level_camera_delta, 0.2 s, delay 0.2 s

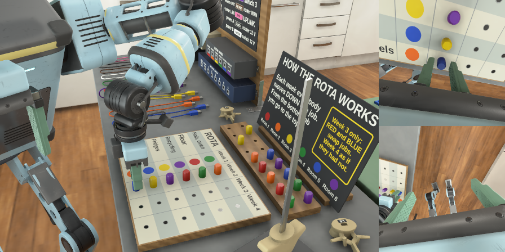R -247 264 356, 0 100 0, -69 0 -72, 110. L -129 515 633, 0 100 0, 29 0 -96, 30. Base. Camera 1307, -1 51 86, 100 1 0

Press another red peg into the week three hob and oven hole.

L560470514 B500500500
